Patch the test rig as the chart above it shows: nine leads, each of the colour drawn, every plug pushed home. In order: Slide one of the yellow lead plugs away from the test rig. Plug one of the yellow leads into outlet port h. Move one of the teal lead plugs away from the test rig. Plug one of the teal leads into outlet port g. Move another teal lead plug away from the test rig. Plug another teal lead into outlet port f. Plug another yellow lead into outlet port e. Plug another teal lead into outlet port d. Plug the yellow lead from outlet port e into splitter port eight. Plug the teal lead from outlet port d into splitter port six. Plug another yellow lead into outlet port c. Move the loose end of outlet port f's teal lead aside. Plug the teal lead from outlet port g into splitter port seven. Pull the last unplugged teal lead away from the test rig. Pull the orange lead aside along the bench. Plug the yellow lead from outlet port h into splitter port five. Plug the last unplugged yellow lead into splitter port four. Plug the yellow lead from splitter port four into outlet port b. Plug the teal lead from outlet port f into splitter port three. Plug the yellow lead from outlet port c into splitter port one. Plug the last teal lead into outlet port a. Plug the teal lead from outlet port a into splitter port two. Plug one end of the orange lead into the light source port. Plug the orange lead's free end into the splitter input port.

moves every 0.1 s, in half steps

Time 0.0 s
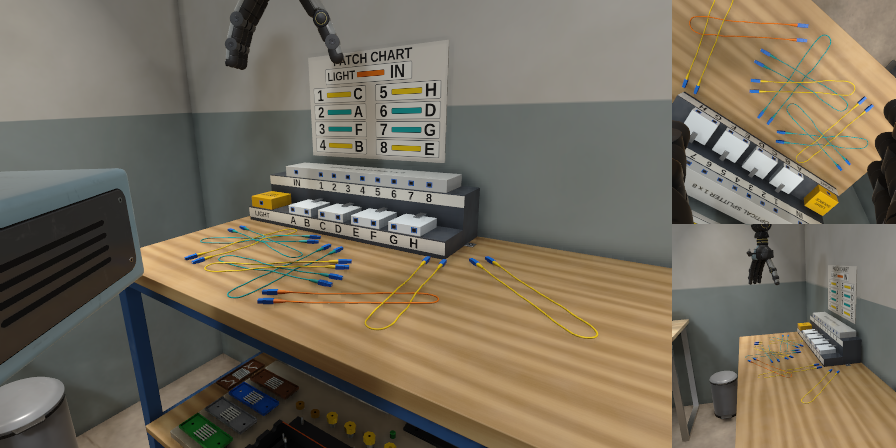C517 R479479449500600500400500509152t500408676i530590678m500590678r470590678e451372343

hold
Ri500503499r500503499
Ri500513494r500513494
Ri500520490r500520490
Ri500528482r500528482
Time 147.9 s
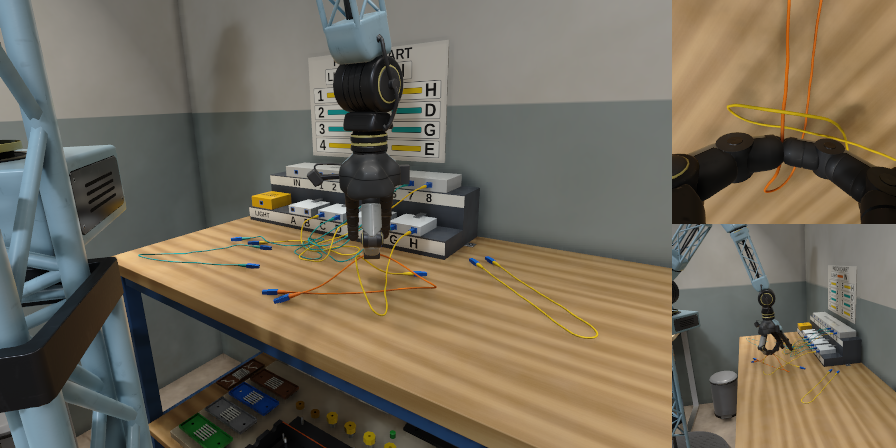C517 R513562418501600503506497600000t500489658i530602673m500507660r470605672e479390383

R513426499500504502500i500493503r500497502
R517428496500506500500i500495502r500497501
R521430497500508500500i500497502r500497502
R526432496500508500500i500498501r500498501
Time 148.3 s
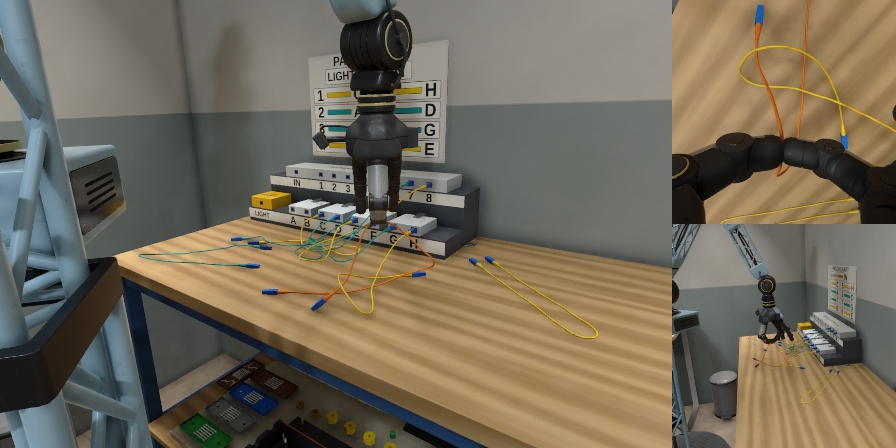C517 R517548418501600503510497599000t500489658i530596676m500507660r470601674e471382376

R530436497500508502500r500497501
R528442495500508502500r500499500
R521456497500508500500r500499500
R515470498r500497501
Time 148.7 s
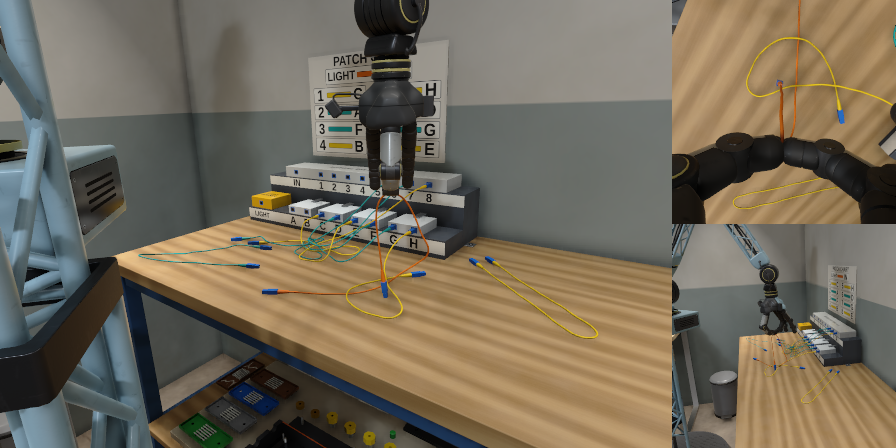C517 R522537417501600503516497599000t500489658i530595676m500507660r470599675e466377370

R506486500500502500500
Rr500496501
R500500500
hold
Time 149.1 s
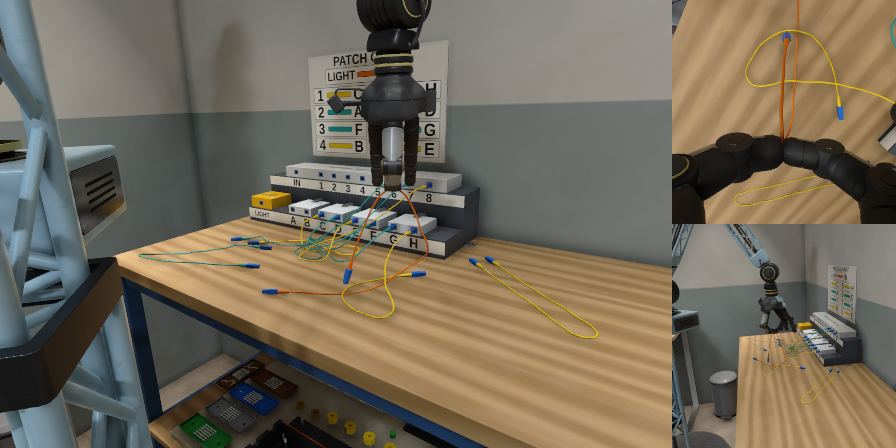C517 R523536417500600503516497599000t500489658i530595676m500507660r470594676e466377370

hold
hold
hold
hold
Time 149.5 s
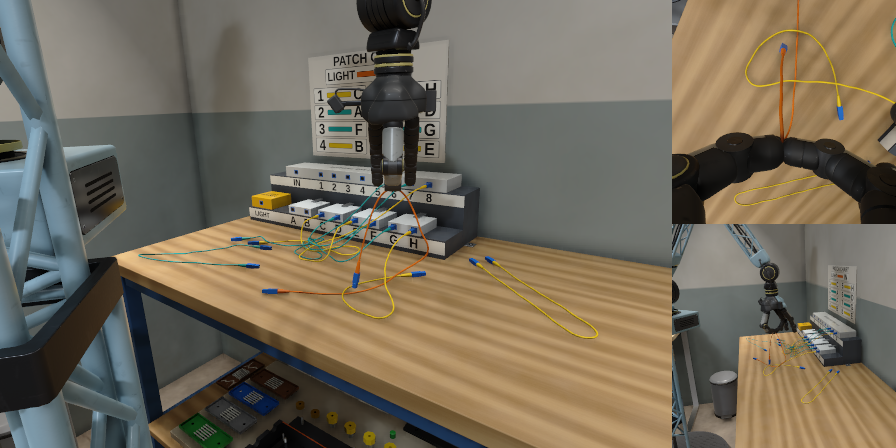C517 R523536417500600503516497599000t500489658i530595676m500507660r470594676e466377370

hold
hold
hold
hold
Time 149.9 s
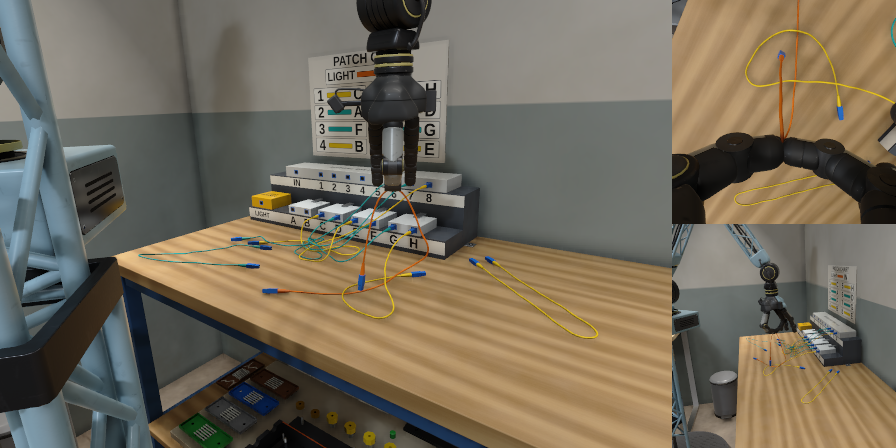C517 R523536417500600503516497599000t500489658i530595676m500507660r470594676e466377370

hold
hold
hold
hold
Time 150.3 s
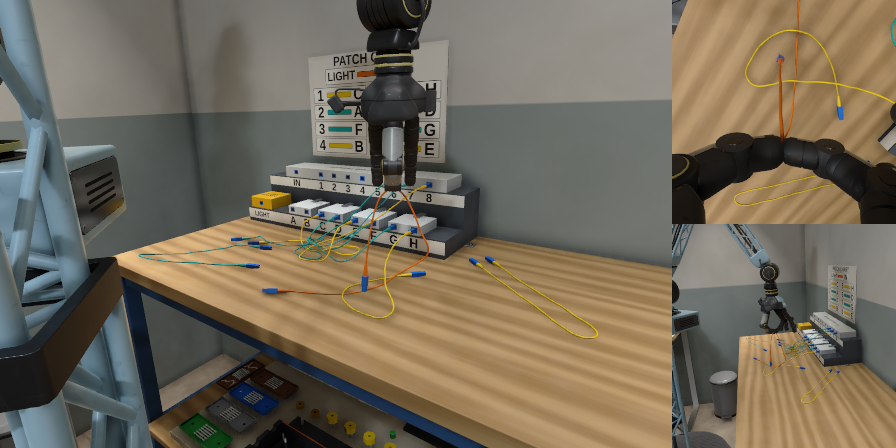C517 R523536417500600503516497599000t500489658i530595676m500507660r470594676e466377370

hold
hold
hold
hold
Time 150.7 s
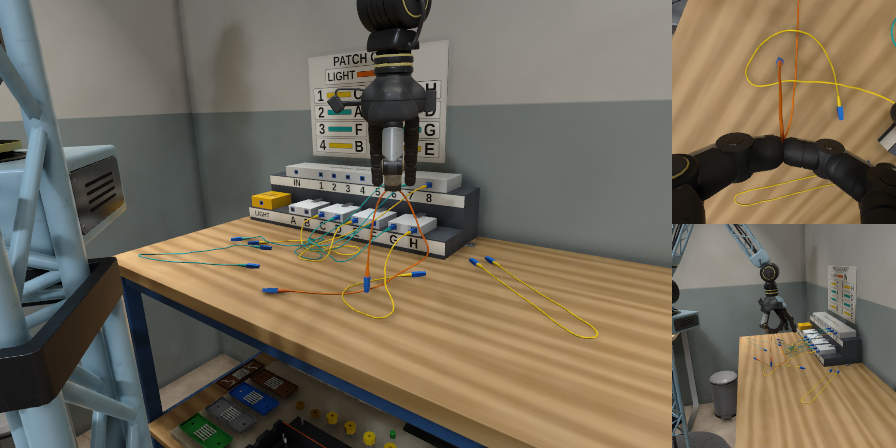C517 R523536417500600503516497599000t500489658i530595676m500507660r470594676e466377370

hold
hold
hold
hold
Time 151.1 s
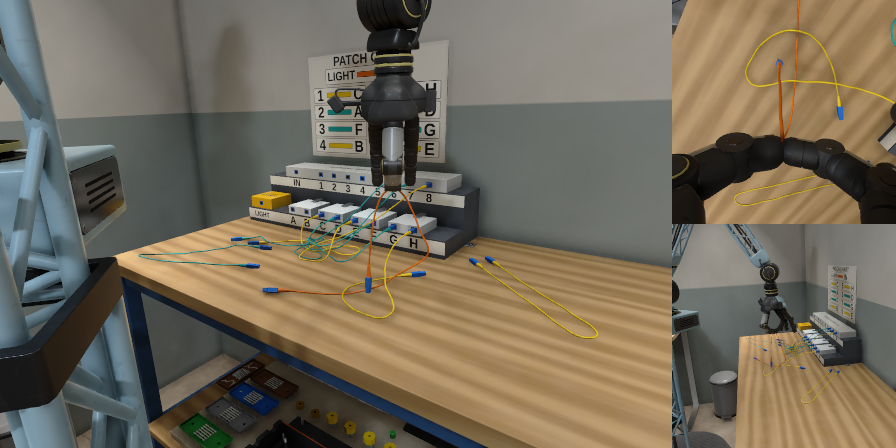C517 R523536417500600503516497599000t500489658i530595676m500507660r470594676e466377370

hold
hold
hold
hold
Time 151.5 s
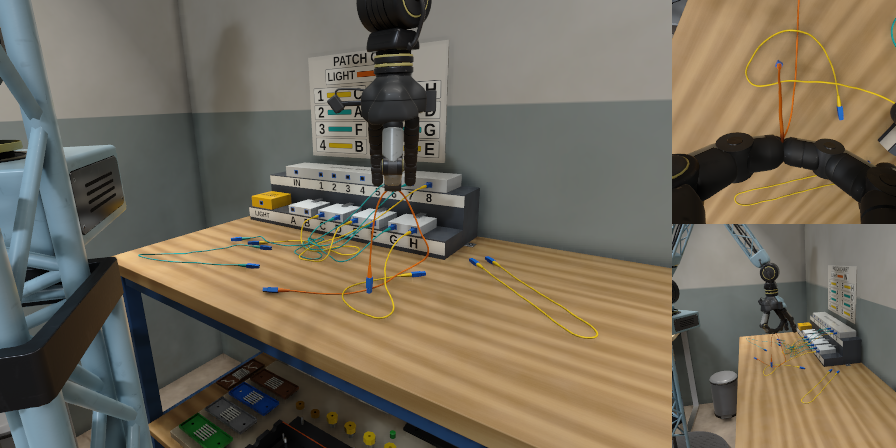C517 R523536417500600503516497599000t500489658i530595676m500507660r470594676e466377370

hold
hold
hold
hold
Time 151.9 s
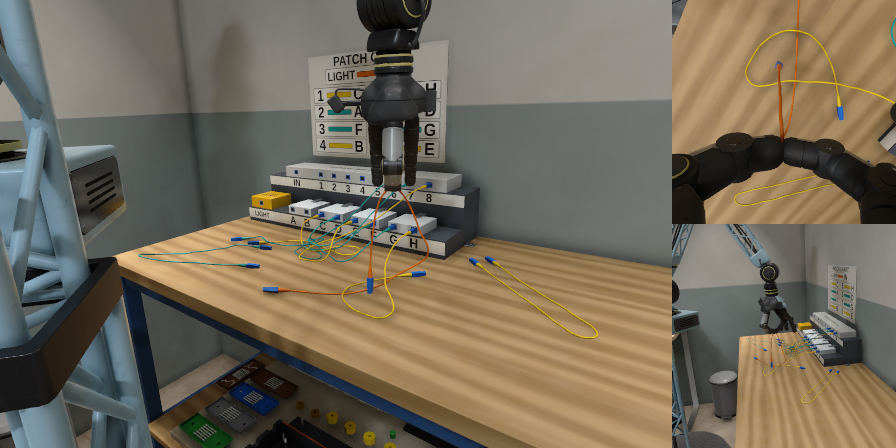C517 R523536417500600503516497599000t500489658i530595676m500507660r470594676e466377370

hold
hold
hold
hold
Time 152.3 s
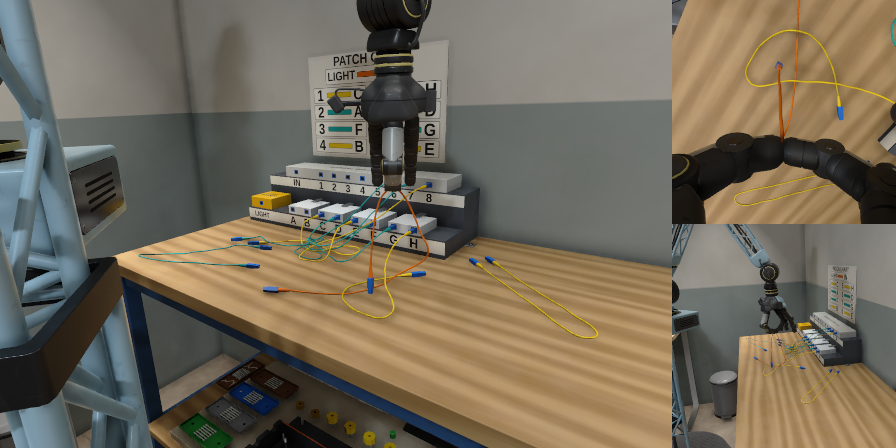C517 R523536417500600503516497599000t500489658i530595676m500507660r470594676e466377370

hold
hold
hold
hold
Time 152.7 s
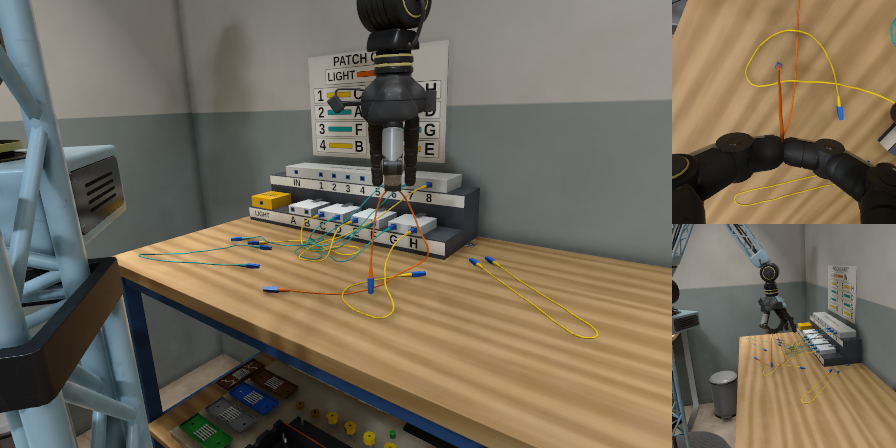C517 R523536417500600503516497599000t500489658i530595676m500507660r470594676e466377370

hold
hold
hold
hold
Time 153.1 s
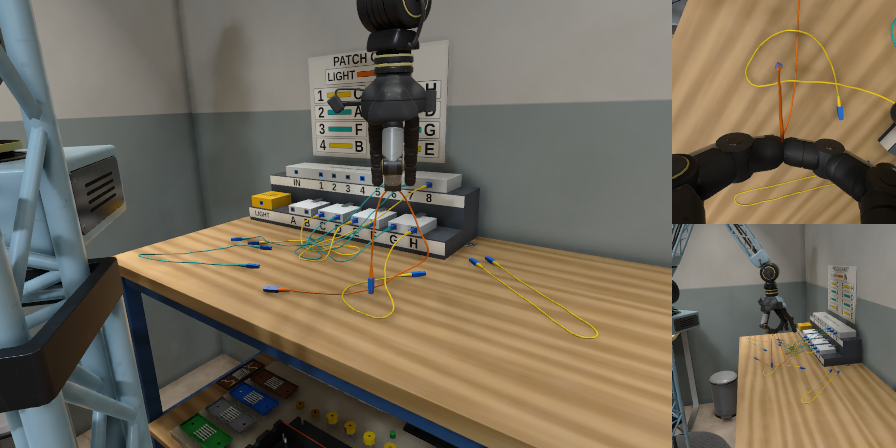C517 R523536417500600503516497599000t500489658i530595676m500507660r470594676e466377370

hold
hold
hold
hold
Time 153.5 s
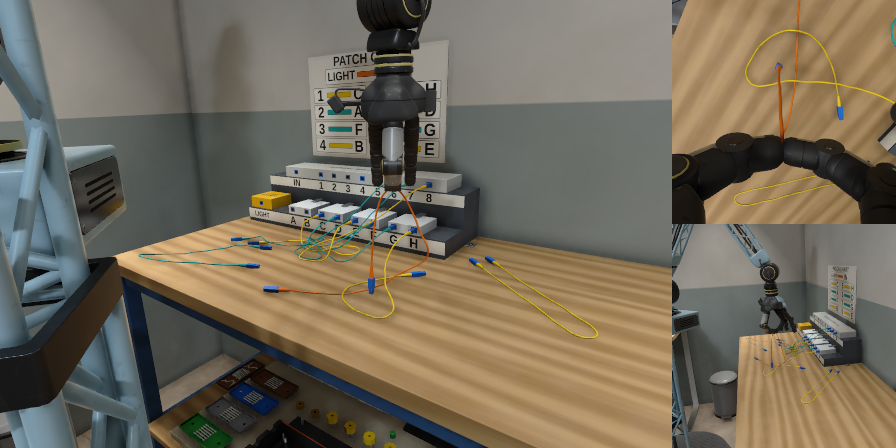C517 R523536417500600503516497599000t500489658i530595676m500507660r470594676e466377370

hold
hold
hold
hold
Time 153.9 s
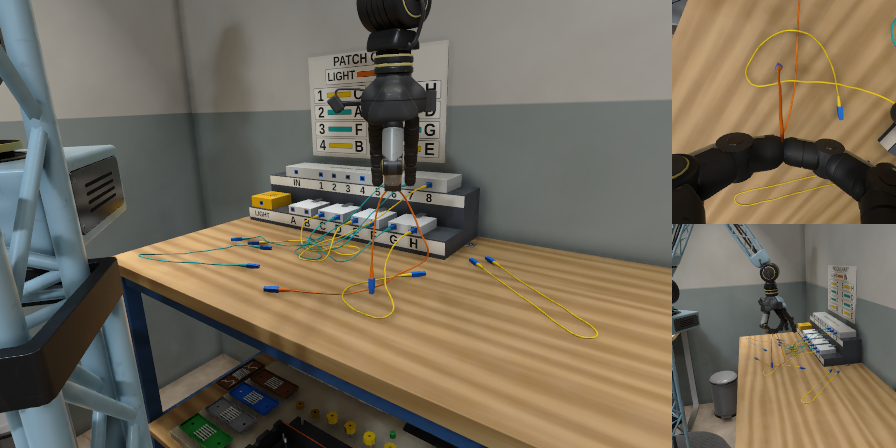C517 R523536417500600503516497599000t500489658i530595676m500507660r470594676e466377370

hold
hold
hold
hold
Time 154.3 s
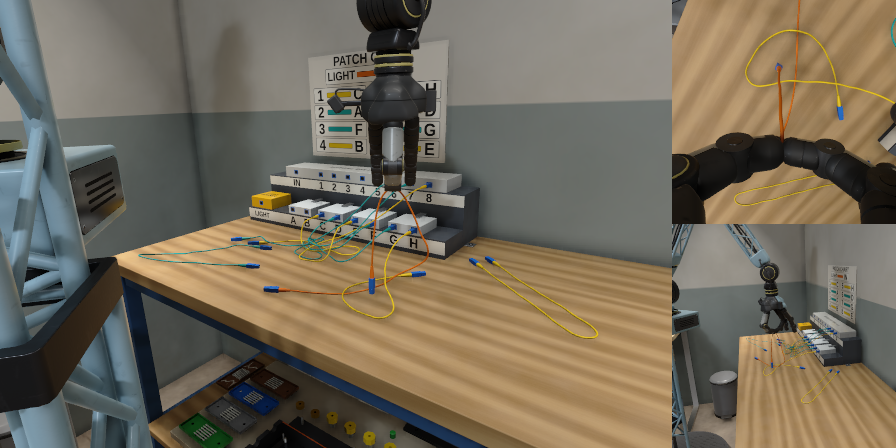C517 R523536417500600503516497599000t500489658i530595676m500507660r470594676e466377370

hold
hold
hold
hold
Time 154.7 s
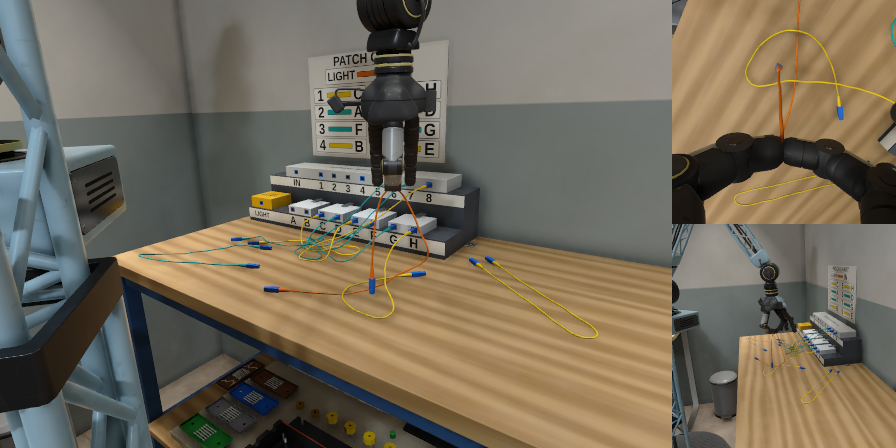C517 R523536417500600503516497599000t500489658i530595676m500507660r470594676e466377370

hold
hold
R519500490
R537502482500502500500
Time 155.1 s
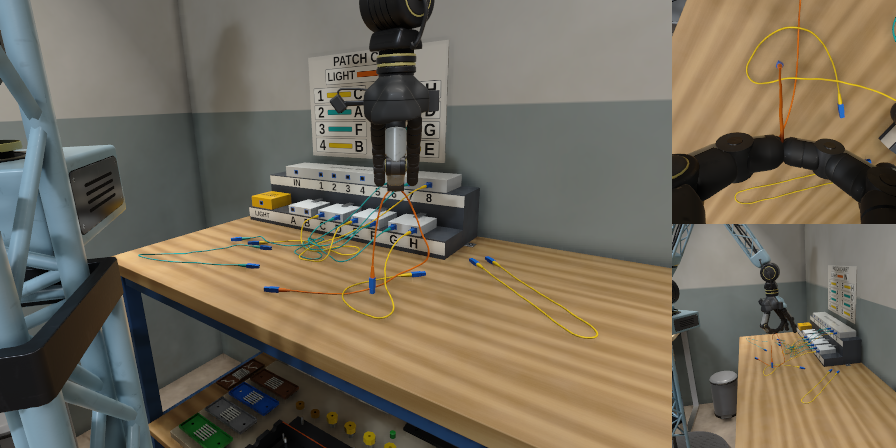C517 R525536416501600503516497599000t500489658i530595676m500507660r470594676e466377369

R558504473500504500500
R565506469500504500500
R570506468500504500500
R570510468500504500500
